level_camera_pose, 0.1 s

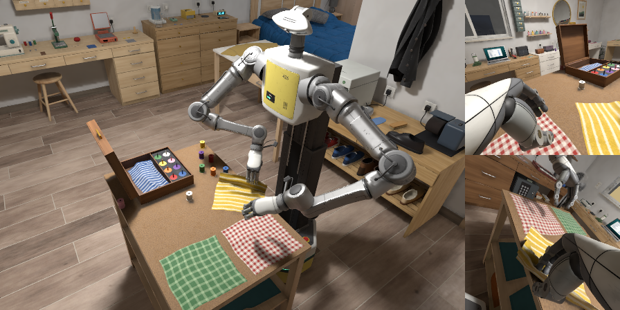R 137 997 1154, 0 100 0, -25 0 -97, 21, tips 15 31 134, 25 67 135, 7 68 135, -12 69 131. L 106 931 883, -28 86 44, 94 14 31, 36, tips 14 -24 134, 25 -77 136, 7 -76 135, -12 -77 132. Base. Camera 1054, 1 59 81, 100 -2 0
R534749539500600500475500403021t500500500i500500500m500500500r500500500 L526733471472586544594514531036t500500500i500500500m500500500r500500500 B500500500

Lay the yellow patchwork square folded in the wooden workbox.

R534749539500600500475500403014t501502500i500496500m500495500r500495500 Li501500501r500500499
